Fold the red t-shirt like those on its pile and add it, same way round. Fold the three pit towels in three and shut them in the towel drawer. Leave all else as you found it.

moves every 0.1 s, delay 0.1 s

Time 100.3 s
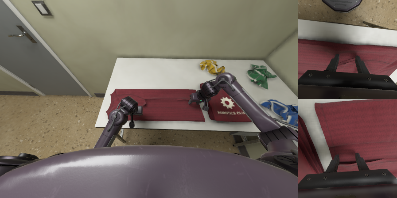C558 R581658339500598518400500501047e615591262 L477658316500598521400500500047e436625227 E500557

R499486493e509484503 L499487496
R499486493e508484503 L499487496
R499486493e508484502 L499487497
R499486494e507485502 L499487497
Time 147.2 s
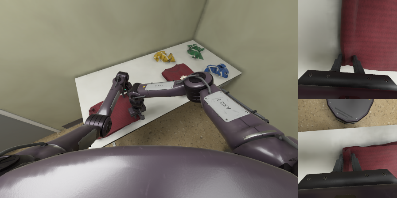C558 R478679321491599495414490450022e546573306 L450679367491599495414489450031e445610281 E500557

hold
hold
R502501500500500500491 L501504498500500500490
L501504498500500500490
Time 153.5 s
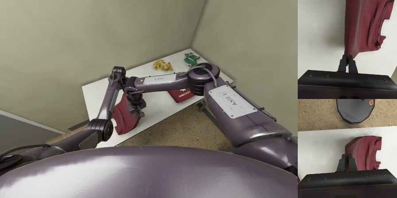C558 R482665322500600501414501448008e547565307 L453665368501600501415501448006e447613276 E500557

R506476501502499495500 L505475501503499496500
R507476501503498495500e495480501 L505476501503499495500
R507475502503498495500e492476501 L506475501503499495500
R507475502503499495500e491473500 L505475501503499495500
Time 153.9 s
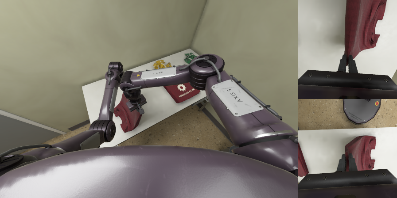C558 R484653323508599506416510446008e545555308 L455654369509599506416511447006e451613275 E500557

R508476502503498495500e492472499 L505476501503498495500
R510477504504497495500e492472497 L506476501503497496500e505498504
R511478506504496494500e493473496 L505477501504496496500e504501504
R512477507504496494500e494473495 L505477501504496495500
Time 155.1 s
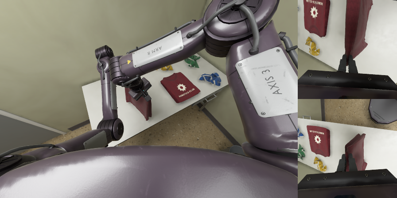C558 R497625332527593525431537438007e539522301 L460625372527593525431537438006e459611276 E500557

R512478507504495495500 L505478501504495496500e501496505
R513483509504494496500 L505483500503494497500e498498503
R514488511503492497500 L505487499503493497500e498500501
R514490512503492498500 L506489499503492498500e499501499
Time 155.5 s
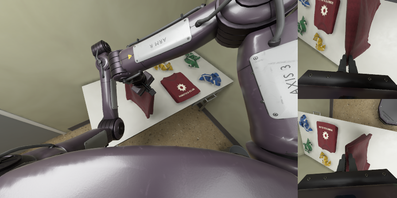C558 R502616337530589533441545433007e542515298 L463616373530589534440545434006e460611276 E500557

R514489512503492498500 L506490499503492498500
R514489511503492498500 L505490499503492498500
R513489511504492498500 L505489499503492498500
R513489512504491498500 L505489499503491498500
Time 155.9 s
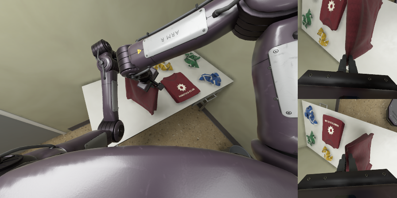C558 R508612343528587541450550429007e547511297 L464612373528587541450550429006e460612275 E500557

R513490512503491498500 L505489499503492498500
R514489512503492498500 L504489499504492498500
R513489511503492498500 L504490499503491498500
R513489512503492498500 L504489499503491498500
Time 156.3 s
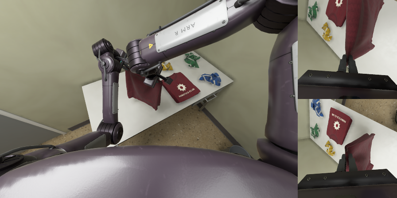C558 R513608349525584548460554426007e552508296 L466608373525584548459554426006e458613274 E500557

R513490511503492498500e517498499 L504489499503492498500
R511492511503492498500 L504492498503492498500
R510494512503491499500 L505495498503492498500
R509496513503491499500e520505502 L505496497502491499500
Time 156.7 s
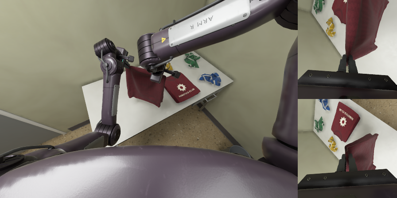C558 R518604355520581555472558424007e561506294 L468605373520581555472558424006e455614272 E500557

R509498513502491500500e523510504 L505497497502491500500
R508499513502491500500e521509503 L505498497502491500500
R509498512502491499500e521510503 L505498496502492499500
R508498512502492499500e523512503 L505498496502492499500
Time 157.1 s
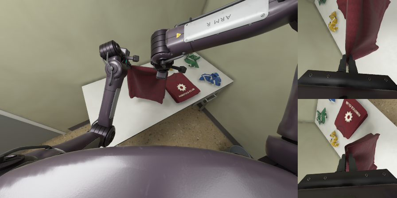C558 R522604361514580559482560422007e568508295 L470604373513580559481560422006e449615272 E500557

R508498512502492500500 L505498496502491499500
R508498512502491500500 L505498497503491499500
R508497512503491500500e520509498 L504498496502492500500
R508497512503491500500e522514500 L504497496502492500500
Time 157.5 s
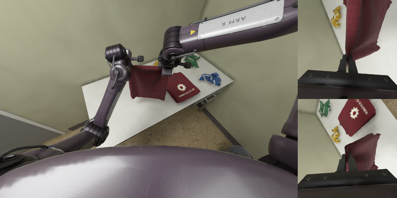C558 R526603368505578563494563423007e580512294 L472604371505578563493563423006e440614274 E500557

R507498511502492499500e518511499 L504498496502492499500
R505499506501495500500 L503499497501495499500
R501499501501498500500 L500499498
hold
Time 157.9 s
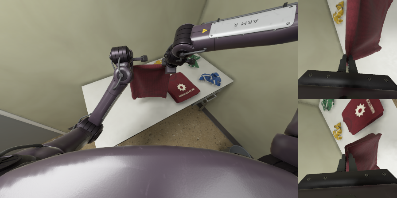C558 R527603371500576565500565424007e585515293 L473603371501577564500564423006e435612276 E500557

R499498498
hold
hold
hold
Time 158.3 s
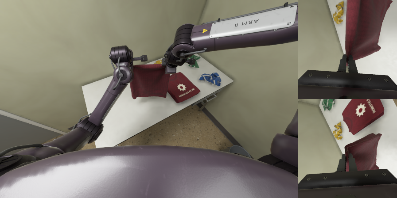C558 R528603371500576565500565424007e586515294 L473603371501577564500564423006e435612276 E500557

R499499498
hold
hold
L500499498501499500500
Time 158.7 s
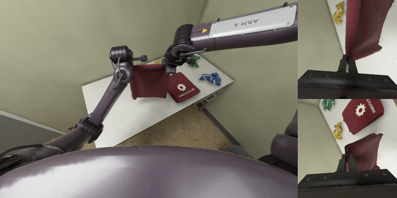C558 R527603371500576565500565424007e585515294 L473603371501577564499564423006e435612276 E500557

hold
hold
L499499499500500500500
hold
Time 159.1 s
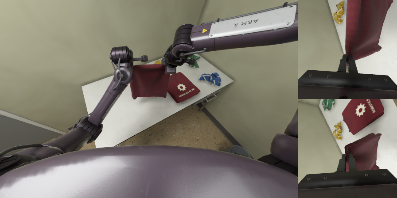C558 R527603371500576565500565424007e585515294 L473603371500576565500565424006e434612276 E500557

L500499498
hold
hold
hold
hold
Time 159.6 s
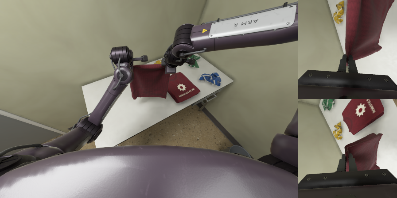C558 R527603371500576565500565424007e585515294 L473603371500576565500565424006e434612276 E500557

hold
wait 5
B501497501
B503492504
B504486507
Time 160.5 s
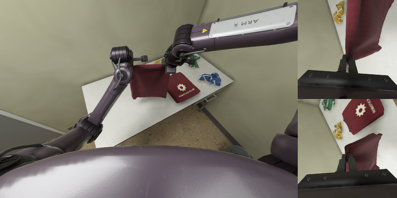C558 R528603371500576565500565424007e586515294 L474603371500576565500565424006e435612276 E500557

B506481509
B508476511
B510471513
B512465516
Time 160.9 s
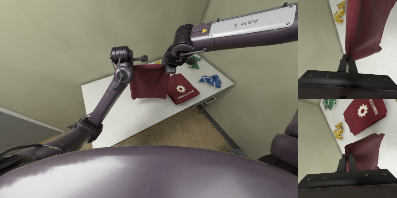C558 R528603371500576565500565424007e586515294 L474603371500576565500565424006e435612276 E500557

B513461519
B515457521
B516454522
B517450523
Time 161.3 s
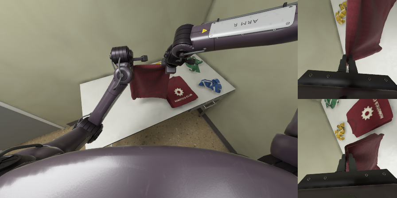C558 R527603371500576565500565424007e586515294 L474603371500576565500565424006e435612276 E500557

B518447525
B520443527
B521441528
B521440529
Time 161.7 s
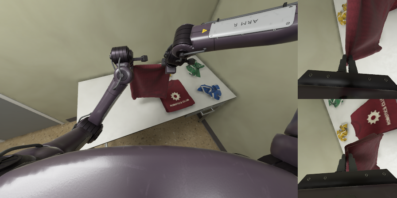C558 R527603371500576565500565424007e585515294 L474603371500576565500565424006e435612276 E500557

B521439529
B522438529
B522437530
B522437530
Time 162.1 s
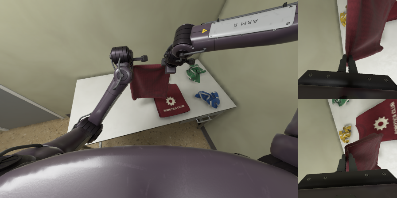C558 R527603371500576565500565424007e585515294 L474603371500576565500565424006e435612276 E500557

B522438530
B522439529
B521440528
B520442527
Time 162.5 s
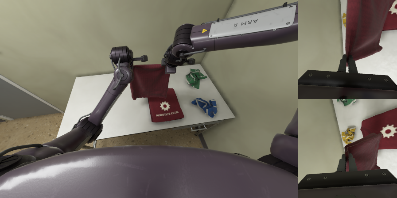C558 R527603371500576565500565424007e585515294 L473603371500576565500565424006e434612276 E500557

B519445527
B518448525
B517451523
B516455521
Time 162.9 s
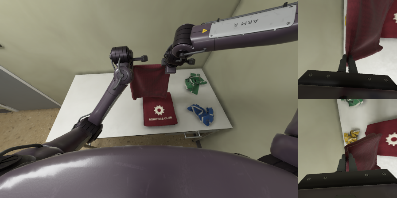C558 R527603371500576565500565424007e585515294 L473603371500576565500565424006e434612276 E500557

B514459520
B512463518
B511467515
B509472513
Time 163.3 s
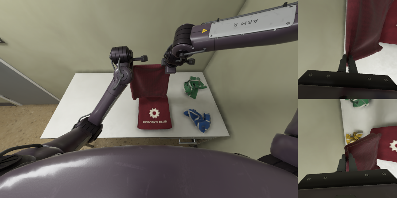C558 R527603371500576565500565424007e583515292 L473603371500576565500565424006e432612275 E500557

B507478511
B506483508
B504488505
B502494503
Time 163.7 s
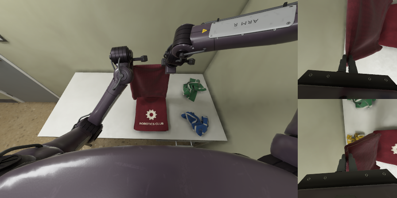C558 R527603371500576565500565424007e584515293 L473603371500576565500565424006e434612276 E500557

hold
hold
hold
hold
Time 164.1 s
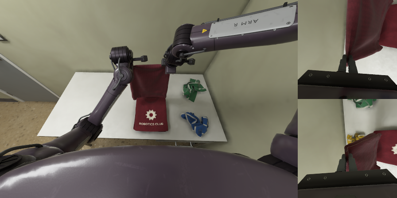C558 R527603371500576565500565424007e585515294 L473603371500576565500565424006e434612276 E500557

hold
hold
hold
hold
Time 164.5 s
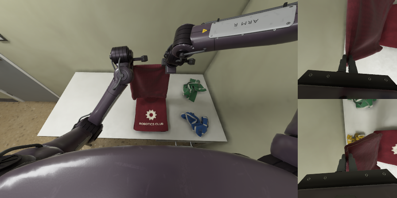C558 R527603371500576565500565424007e585515294 L473603371500576565500565424006e434612276 E500557

hold
hold
hold
hold
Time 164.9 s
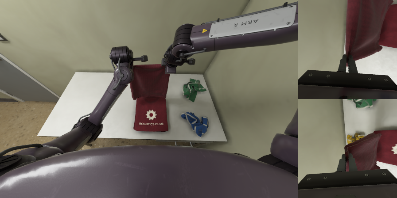C558 R527603371500576565500565424007e585515294 L474603371500576565500565424006e435612276 E500557

hold
hold
hold
hold
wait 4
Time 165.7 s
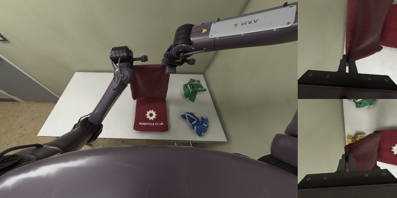C558 R527603371500576565500565424007e585515294 L473603371500576565500565424006e434612276 E500557

hold
R502502506 L502502506
R504505514501500500500e501513507 L504505514501500500500
R506507517e504518508 L506506517
R507507517501500500500e502515507 L506505517
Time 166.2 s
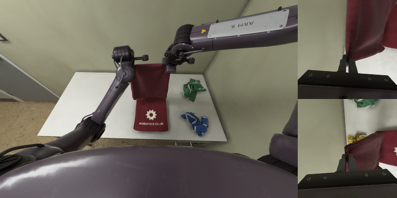C558 R529604376500576565500565424007e586517295 L475605375500576565500565424006e438612277 E500557

R506505517 L506505517502499500500
R505505516502499500500 L504504516
R504504515 L504504515
R504505514e499514506 L504505515
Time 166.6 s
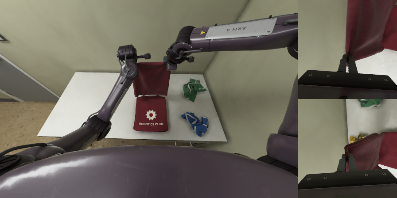C558 R531608384500575566500566425007e586523297 L477608384500575566500566425006e446611279 E500557

R503508512501500500500e500518507 L503508512501500500500
R503512509 L503511509
R502515504 L501515504
R500517500 L499517500
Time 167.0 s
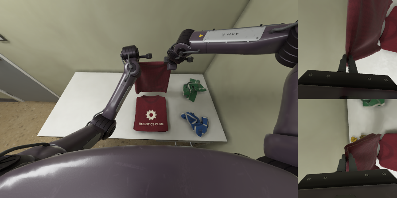C558 R533613389500575567500567425007e586529299 L479613389500575566500566425006e450611278 E500557

R499517497 L498517497
R499517495 L499517495501500499500
R499516491 L499516491
R499515487 L499514487
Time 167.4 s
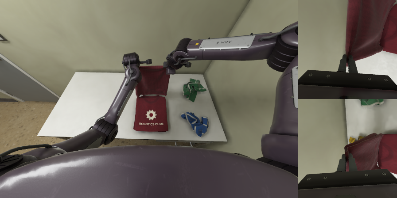C558 R533621388500574567500567426007e586532301 L479621388500574567500567426006e452613275 E500557

R499513485 L499513485
R499513485e507515500 L499513485
R499513485 L499514485
R500514485 L499513485499500500500
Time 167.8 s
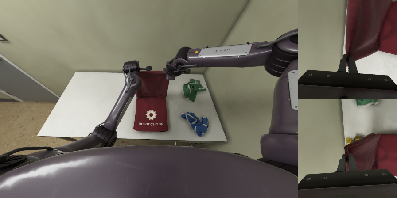C558 R533628382500574567500567426007e589538301 L479628382500574567500567426006e450618267 E500557

R499513484499500500500 L499513484
R499513484 L499513484499499500500
R499513484499500500500 L499513484
R500512484 L499513484499500500500
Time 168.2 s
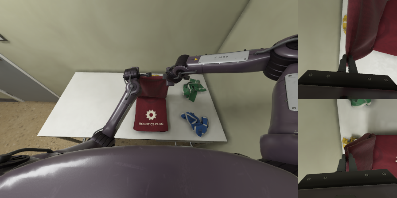C558 R532633376500575566500566425007e590540300 L479633376500575566500566425006e449620263 E500557

R500513484499500500500 L499513484
R500513484 L500513485499500500500
R499513484 L500513485
R499513485499500500500 L499513484
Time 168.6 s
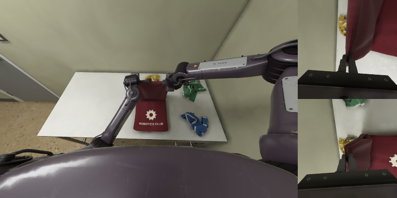C558 R533640369500576565500565424007e592543300 L479640369500576565500565424006e447623255 E500557

R499513485e504513498 L498513484499500500500
R499512484499499499500e504514499 L499513485e496503489
R500513484 L500513484
R499513485499500500500 L499513484499500500500
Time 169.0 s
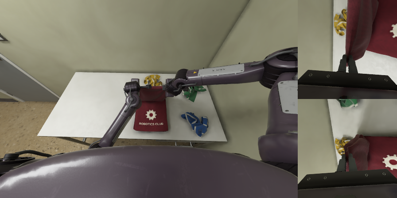C558 R533646363500577564500564423007e593547300 L479646363500577564500564423006e446624250 E500557

R499513484 L499513485
R499513484499500500500 L499513485
R500514484 L499513484499500500500
R499513485499500500500 L499513484
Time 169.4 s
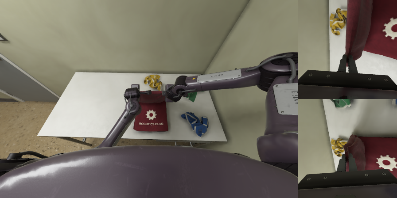C558 R533653356500578563500563422007e594552300 L479653356500578563500563422006e444626242 E500557

R499513484 L500513484499499500500
R499513484e505515497 L500513485
R500513485499500500500e505515496 L499513485499500500500
R500513484 L499513484
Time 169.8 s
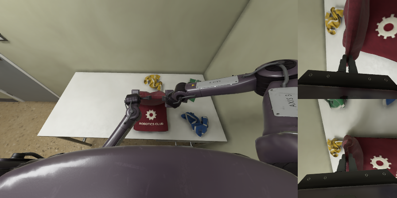C558 R533659350500579562500562421007e595557299 L479659350500579562500562421006e443626236 E500557

R499512484499499500500 L499513484499500499500
R498513484 L499513484498500499500
R499512484498500500500 L499512484
R499513484e501511498 L499513484499500500500
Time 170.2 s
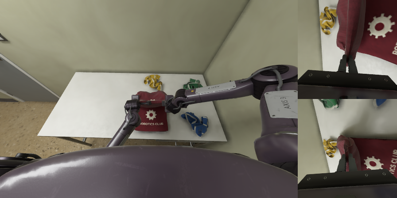C558 R533665343500580560500560420007e595560298 L479665343500580560500560420006e443626230 E500557

R500513484499500500500e504514495 L499513484499500500500
R500513484499500500500e503514495 L499513484498500500500
R500512484498500500500e499509498 L500513484
R499512484 L500513484499500500500
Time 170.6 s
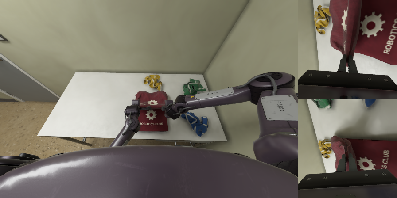C558 R533671337500581558500558419007e596566297 L479671337500581558500558419006e442626224 E500557

R499513484 L499513484499500500500e496499492
R499513484499500500500e500511497 L499513484498499500500
R499513484498500500500e504515493 L499513484
R500513484 L499513484499500500500
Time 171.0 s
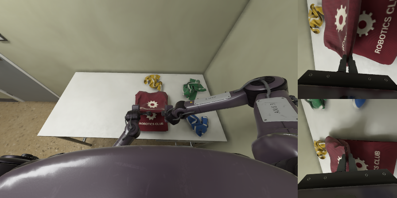C558 R533676331500582557500557418007e596568296 L479676331500582557501557418006e441625221 E500557

R500512484499499500500 L500513484499500500500
R499512484498499500500 L499513484498500500500
R499513484e499511496 L499513484
R499513484498500500500e502514493 L499512484499500500500
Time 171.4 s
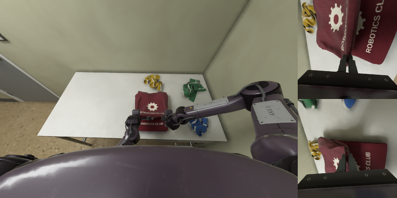C558 R532682325499583555500555417007e596573295 L479682324500584555500555416006e441624216 E500557

R500513483e501512494 L500512483498500500500
R500512483498500500500e498509497 L500512483498500500500
R499512483498500500500 L499513483498500500500
R499512483498500500500e499511495 L499513483497500500500
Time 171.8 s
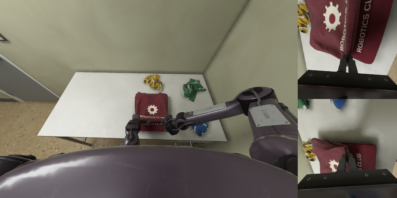C558 R533689317500585552500552415007e596579293 L479689317500585553500553415006e440623211 E500557

R499512484498500500500e502513492 L499512484
R500511485498500500500 L500511484498500499500
R500507490 L500507490
L499502496
